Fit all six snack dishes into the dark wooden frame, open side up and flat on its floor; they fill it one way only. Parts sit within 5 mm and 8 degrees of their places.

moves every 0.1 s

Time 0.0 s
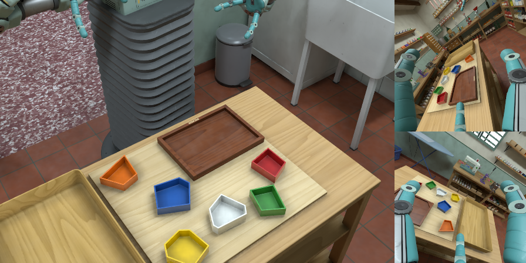C544 R433644511559529425421502439142t500418647i571541647m429541647e343668542 L532689585434507425426512567142t500582647i571459647m429459647e560730681

R499499502 L500499501
B503498505
B511492518
L500499500 B521485535
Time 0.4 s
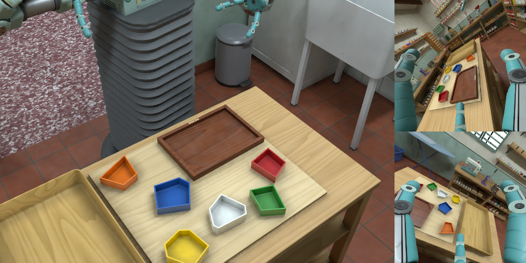C544 R436644510561529426422502437142t500418647i571541647m429541647e346668538 L533689586435507424425512565142t500582647i571459647m429459647e560730681

B531479551
B539475562
B543473567
B542473567
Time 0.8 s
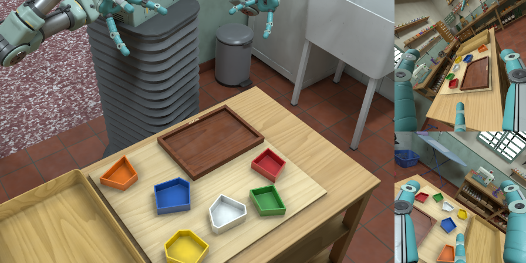C544 R463645492572529437434503425142t500418647i571541647m429541647e369668506 L547689583449507414415511552142t500582647i571459647m429459647e556730683

B538475562
B531480552
R497495508 B522486536
B511493518
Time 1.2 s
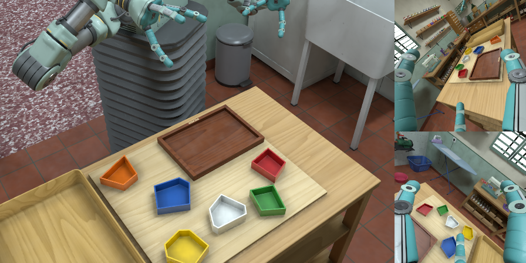C544 R492645480581530450447502415142t500418647i571541647m429541647e395668481 L560689583463507407408511538142t500582647i571459647m429459647e553730685

hold
hold
hold
hold
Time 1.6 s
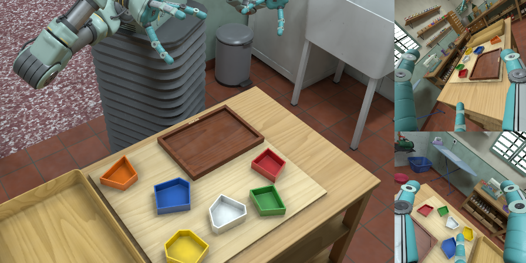C544 R491644482582529450447502415142t500418647i571541647m429541647e397668480 L559689585463507407408512537142t500582647i571459647m429459647e552730685

hold
hold
hold
hold
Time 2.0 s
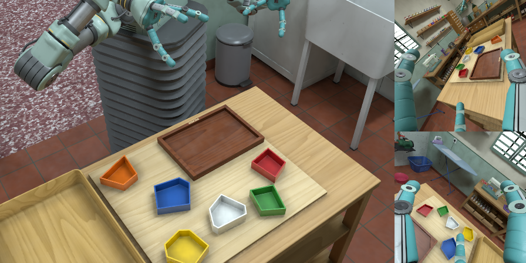C544 R492644481581529450447502415142t500418647i571541647m429541647e397668480 L560689584463507407408511537142t500582647i571459647m429459647e553730684

hold
hold
hold
hold
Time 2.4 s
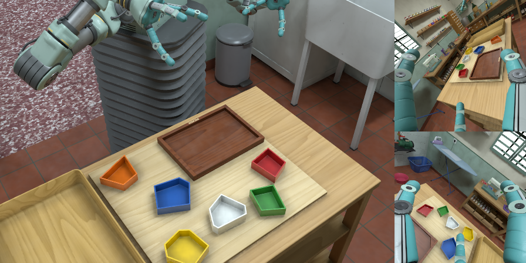C544 R492644481581529450447502415142t500418647i571541647m429541647e397668480 L559689584463507407408512537142t500582647i571459647m429459647e553730685

R500505497503501502500t500506500i495497500m505497500
R500511492506503503500t500512500i490494500m510494500
R500521485510505506500t500511500i490494500m510494500
R501530479514507508500t500509499i491495499m509495499
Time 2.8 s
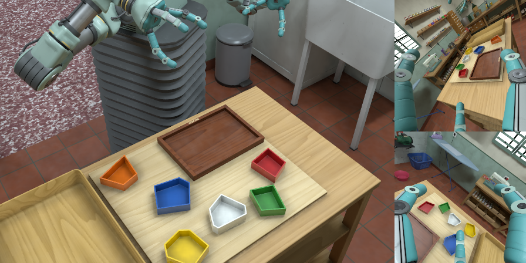C544 R492647479579534450445505417126t500429647i561535647m439535647e397668479 L559689584463507407408512537142t500582647i571459647m429459647e553730685

R503539474517510511500t500506500i491495500m509495500
R503545471519512512500t500505500i490495500m510495500
R503550473519513513500t500506500i490494500m510494500
R502553476518514513500t500507500i490494500m510494500
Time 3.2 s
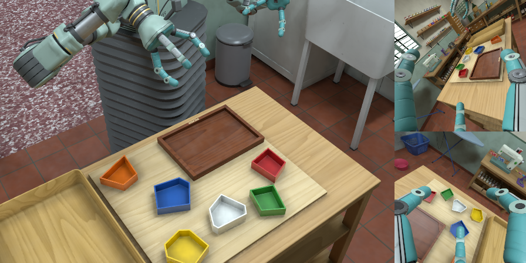C544 R494663469567555450433514427100t500438647i548528647m452528647e397667480 L559689584463507407408512537142t500582647i571459647m429459647e553730685

R500555481518515513500t500508500i490494500m510494500
R499557484517516514500t500508500i490494500m510494500
R498557486516517514500t500508500i490494500m510494500
R498558487515518514500t500508500i490494500m510494500
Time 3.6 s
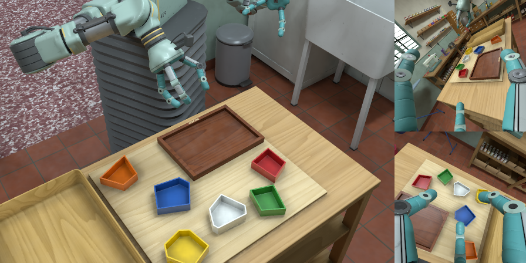C544 R493682463548573452420514442075t500448647i537521647m463521647e397657481 L559689584463507407408512537142t500582647i571459647m429459647e553730685

R499557485514519514500t500508500i489494500m511494500e525465497
R499557483513519514500t500511500i489494500m511494500
R501556481512519514500t500512500i489494500m511494500
R501556480510519514500t500512500i489494500m511494500
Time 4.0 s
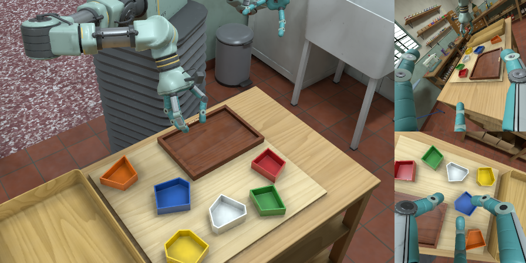C544 R493700458526586455408508462046t500462647i524514647m476514647e405647480 L559689584463507407408512537142t500582647i571459647m429459647e553730685

R502556479509519514500t500512500i493496500m507496500
R502557479508519514500t500513500i495497500m505497500
R502557480507519513500t500513500i496498500m504498500
R502557480506519513500t500503499i495497498m505497498
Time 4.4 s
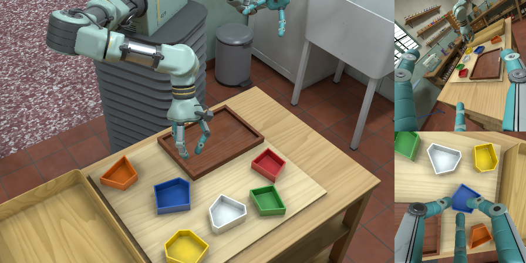C544 R493716452506591459402497479027t500476647i518510647m482510647e422641478 L559689584463507407408512537142t500582647i571459647m429459647e553730685

R501555482504518512500t500510495i484491492m516491492e559512491
R501552483503516512500t500503499i496498498m504498498e557516493
R500545486502514510500t500511497i490494495m510494495e550520494
R501537489501511509500t500515494i486491490m514491490
